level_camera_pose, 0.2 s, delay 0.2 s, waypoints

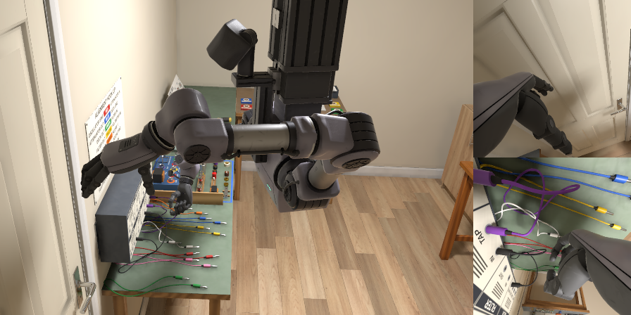R -238 1147 1667, -42 12 -90, 24 97 1, 7, tips 15 31 108, 22 62 109, 5 43 74, -11 40 66, -27 38 60. L -209 483 780, -17 98 14, 98 16 8, 96, tips 15 12 123, 26 -105 124, 5 -106 125, -16 -106 122, -40 -102 103. Base. Camera 2103, 2 47 88, 100 -4 0
R441787667458512410524597501007t500500500i500500500m500500500r500500500l500500500 L448621445483598514598516508096t500500500i500500500m500500500r500500500l500500500 B500500500

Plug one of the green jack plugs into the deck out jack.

R455787656502517402471594516006t499499500i500500501r500500499 L448621445483598514598516509096
